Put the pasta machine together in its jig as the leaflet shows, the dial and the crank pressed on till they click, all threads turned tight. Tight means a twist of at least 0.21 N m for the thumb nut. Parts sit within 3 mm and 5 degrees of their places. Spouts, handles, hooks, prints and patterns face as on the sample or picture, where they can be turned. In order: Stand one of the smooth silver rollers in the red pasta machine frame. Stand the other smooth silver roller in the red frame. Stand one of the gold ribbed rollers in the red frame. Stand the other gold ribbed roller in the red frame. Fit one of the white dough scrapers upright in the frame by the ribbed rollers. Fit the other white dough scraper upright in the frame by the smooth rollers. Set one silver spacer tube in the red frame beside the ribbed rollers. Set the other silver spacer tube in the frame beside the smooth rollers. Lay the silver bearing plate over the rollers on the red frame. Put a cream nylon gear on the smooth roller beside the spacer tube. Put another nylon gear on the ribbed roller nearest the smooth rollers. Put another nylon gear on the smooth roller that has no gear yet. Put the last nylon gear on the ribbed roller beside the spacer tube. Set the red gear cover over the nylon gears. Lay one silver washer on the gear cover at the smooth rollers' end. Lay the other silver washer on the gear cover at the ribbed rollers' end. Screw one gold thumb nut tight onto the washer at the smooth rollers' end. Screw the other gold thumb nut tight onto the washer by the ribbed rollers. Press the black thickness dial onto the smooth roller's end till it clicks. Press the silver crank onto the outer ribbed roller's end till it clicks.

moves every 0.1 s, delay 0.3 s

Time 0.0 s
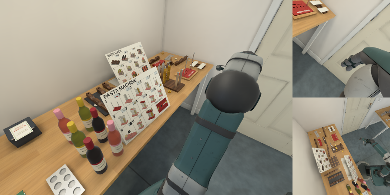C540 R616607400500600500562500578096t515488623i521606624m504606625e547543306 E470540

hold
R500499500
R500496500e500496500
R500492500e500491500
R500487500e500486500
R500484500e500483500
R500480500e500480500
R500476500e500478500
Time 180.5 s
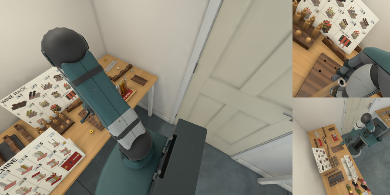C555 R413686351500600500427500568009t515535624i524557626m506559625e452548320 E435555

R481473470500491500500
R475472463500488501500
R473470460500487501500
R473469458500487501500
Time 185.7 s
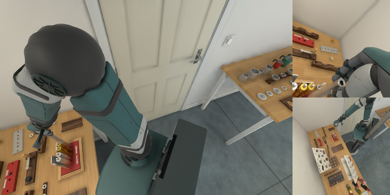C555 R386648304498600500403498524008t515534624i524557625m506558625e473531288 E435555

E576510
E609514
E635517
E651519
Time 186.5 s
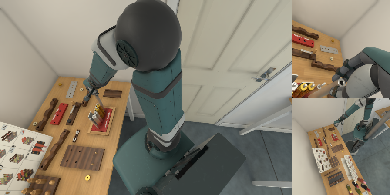C559 R451647359498600501436498577008t515534624i524557625m506558625e512529294 E471559

E557508
hold
hold
hold
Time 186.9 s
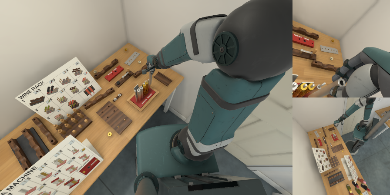C563 R519646368499600502482498598008t515534624i524557625m506558625e540528282 E500563

hold
hold
hold
R495493499500498500500
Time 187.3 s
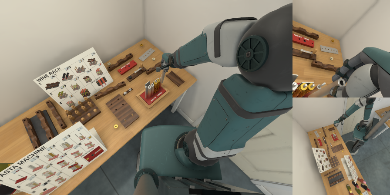C564 R527646367499600502488498599008t515534624i524557625m506558625e543528280 E504564

R488487498500496500500
R476489497501494500500
R465496496500491500500
R455500495500488500500
R450501494500487500500
R456500494500489501500
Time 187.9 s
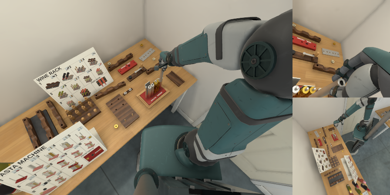C564 R521642366499600502481498598008t515534624i524557625m506558625e542528278 E504564

R467500495500492501500
R482500497
hold
R498500499
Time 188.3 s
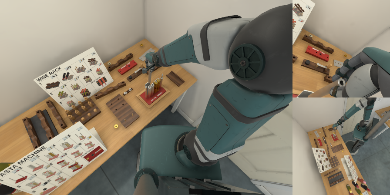C564 R504643364499600502466498594008t515534624i524557625m506558625e539528280 E504564

hold
hold
hold
R500498500
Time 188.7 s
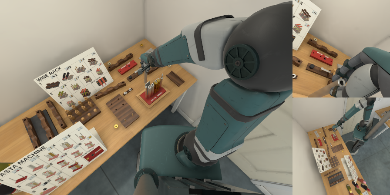C564 R500643364499600502464498593008t515534624i524557625m506558625e538528280 E504564

R500497500
R500497500
R500497500
hold
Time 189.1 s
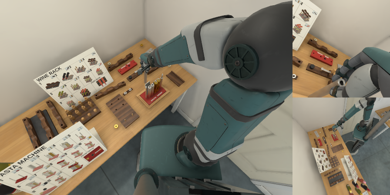C564 R500642364498600502464498593008t515534624i524557625m506558625e538528279 E504564

hold
R500501500
R500504500
R500507500
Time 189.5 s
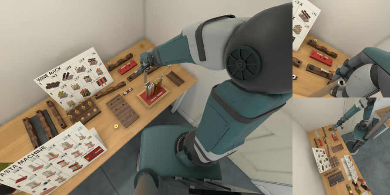C564 R500641364498600502464498593008t515534624i524557625m506558625e538528279 E504564

R500509499
R500510499
R500509498
R500507499
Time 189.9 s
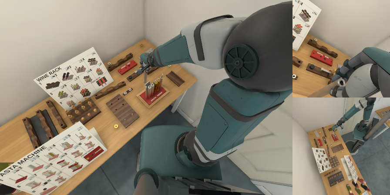C564 R500643364498600502464498593008t515534624i524557625m506558625e538529281 E504564

R500505499
R501503499
hold
hold
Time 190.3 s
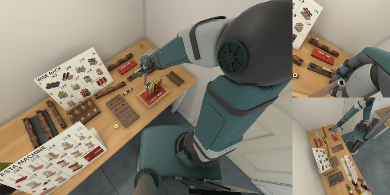C564 R500647363498600502464498593008t515534624i524557625m506558625e537529283 E504564

hold
R500500499
R500500499500499499500
R501500498
R501501497500500500500
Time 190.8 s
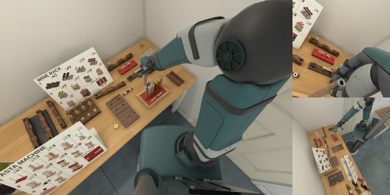C564 R500648363498600502464498593008t515534624i524557625m506558625e537529283 E504564

R502501496
R502501495
R502500496
R501500496
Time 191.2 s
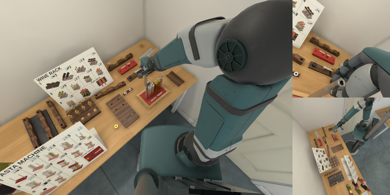C564 R500648362499600502463498593008t515534624i524557625m506558625e537529282 E504564

R501500497
hold
hold
R500500500t501512496
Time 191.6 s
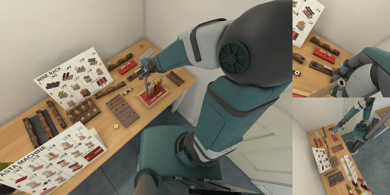C564 R501648360499600502463498593008t515534624i524557625m506558625e537529281 E504564

hold
hold
R501502500
R501503500
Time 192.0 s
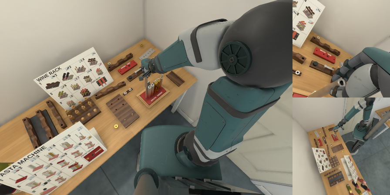C564 R501648360499600502463498593008t515534624i524557625m506558625e537529281 E504564

R501503500
R500503500
R500503499
R500503499
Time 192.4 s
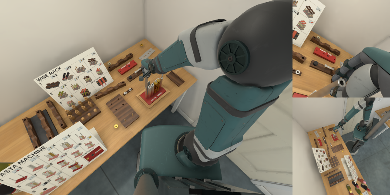C564 R501649360499600502463498593008t515534624i524557625m506558625e537529282 E504564

hold
hold
hold
R500505500
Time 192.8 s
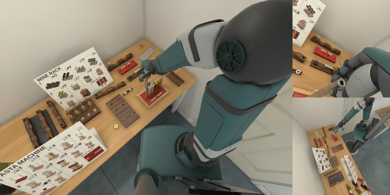C564 R501651360499600502463498593008t515534624i524557625m506558625e537529283 E504564

R500511500
R500519501
R500525500
R500534500
R500542500
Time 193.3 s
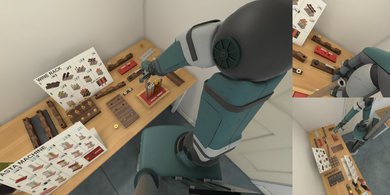C564 R501654360499600502463498593008t515534624i524557625m506558625e535531287 E504564

R500546500
R499547500
R499546500
R500544500
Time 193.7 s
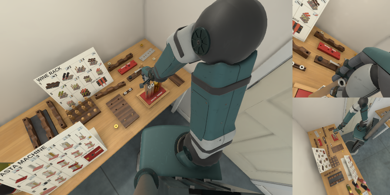C564 R501669360499600502463498593008t515534624i524557625m506558625e529538302 E504564

R500537500
R500529500
R500519500
R500512500
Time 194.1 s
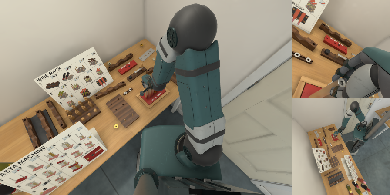C564 R501687360499600501463498593008t515534624i524557625m506558625e523551317 E504564

R500505500
hold
hold
Rt501506499i499496499m500497499
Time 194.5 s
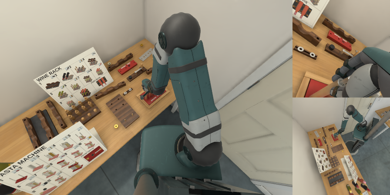C564 R501695360498600502463498593008t515534624i524557625m506558625e521556321 E504564

Rt500499500i500499500m500499500
Rt500498500i500502500m500502500
Rt500496500i500504500m500504500
Rt500491500i500512500m500511500
Rt501490500i500513500m500511500
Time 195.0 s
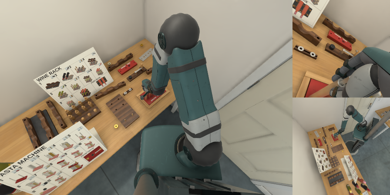C564 R501695360498600502463498593011t514532625i524557626m506559626e521556321 E504564

Rt501494500i500509500m500507500
Rt500499500i499503500
R500500500m500502500
hold
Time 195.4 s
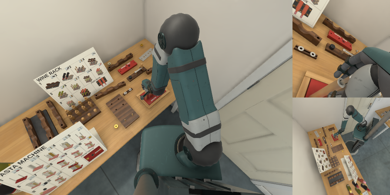C564 R501695360498600502463498593032t515523625i524570626m506569625e521556321 E504564

R500496500m500502500
R500487500m500502500
R500476500
R500467500
R500465500m500499500
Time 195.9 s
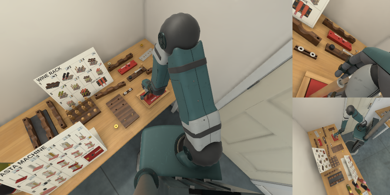C564 R501693360498600502463498593032t515523625i523570626m506571625e522554319 E504564

R500469500
R500479500
R500490500
hold
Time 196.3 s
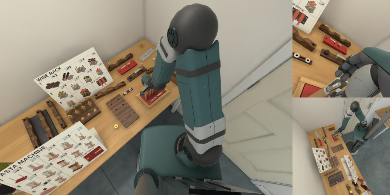C564 R501679360498600502463498593032t515523625i523570626m506570625e526544309 E504564

hold
Rt501500500
Rt515507500i501510501m500505502
Rt540525492i503535497m500523504
Rt549544477i503559482m500556496
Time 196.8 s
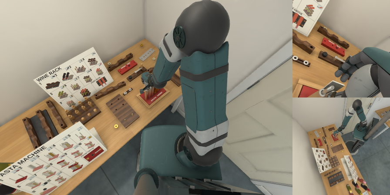C564 R501677360498600502463498593032t515523625i523570626m506570625e527542307 E504564

Rt534558461i502556474m498567482
Rt501559456i500534478m498552475
Rt486539471i500515486m498522485
Rt489514491i499502497m499510491
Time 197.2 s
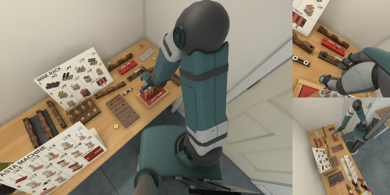C564 R501677360498600502463498593045t563555611i527619617m506612627e527542307 E504564

Rt497499503i496489510m500497503
Rt498485510i491460526m499459519
Rt489472512i492427525m500411506
Rt477461506i495428513m502408467
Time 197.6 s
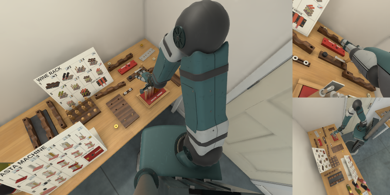C564 R501677360498600502463498593028t559602576i526640600m504650606e527542307 E504564

Rt469459495i500447499m503443449
Rt477471494i501476496
Rt486483495i500491498
Rt494493499
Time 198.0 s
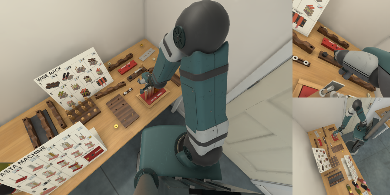C564 R501677360498600502463498593000t541569588i516564628m505551598e527542307 E504564

R500499500t497497499i500497499
R502495504t498498499
R504492509501501500500
R507497518501503500500
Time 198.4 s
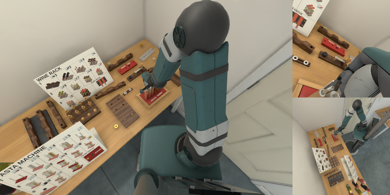C564 R501677360498600502463498593000t523545582i517550625m506543575e527542307 E504564

R510507527502505501500
R514516537503506501500
R518520545504507501500
R520521548504507501500
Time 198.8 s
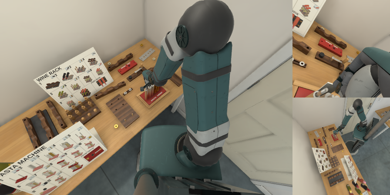C564 R503675366498600503466497594000t521544581i517547624m506543575e528543309 E504564

R520522549504507501500
R520522549504507501500
R520523550504506501500
R521522550505506500500
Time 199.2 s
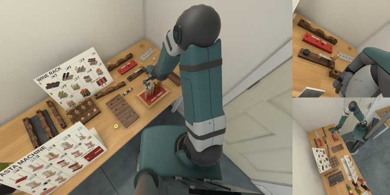C564 R509684384498600508475492597000t521544581i517547624m506543575e530554322 E504564

R521522549505505500500
R521522549505505500500
R521523549505505500500
R521523548505505501500
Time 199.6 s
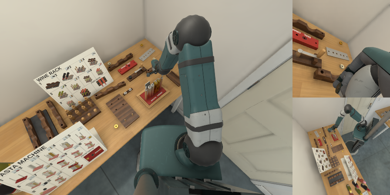C564 R517693404497599513484487598000t521544581i517547624m506543575e534567333 E504564

R521522548505504500500
R520522547505504500500
R519521544504504500500
R515516535504503500500
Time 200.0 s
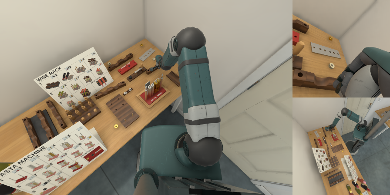C564 R525702424498598519491481598000t521544581i517547624m506543575e538583341 E504564

R511511526
R506506514502501500500
hold
hold
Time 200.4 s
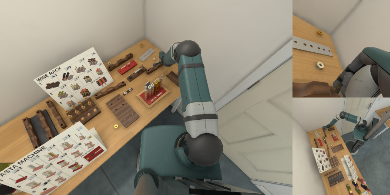C564 R532710440499597523495477597000t521544581i517547624m506543575e541598345 E504564

hold
B504500503
B516500512
B532501526
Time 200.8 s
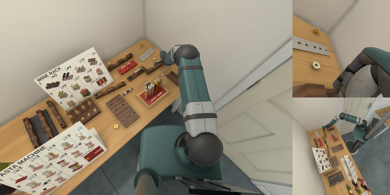C564 R533711443499597524496476597000t521544581i517547624m506543575e542600346 E504564

R499502503 B546502544
B554504554
R498500500 B555504553
B550504547
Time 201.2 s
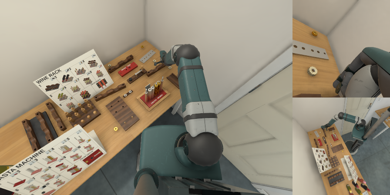C564 R533711443499597525496475597000t521544581i517547624m506543575e541600346 E504564

B539503536
R501499499 B523503523
hold
R502498497
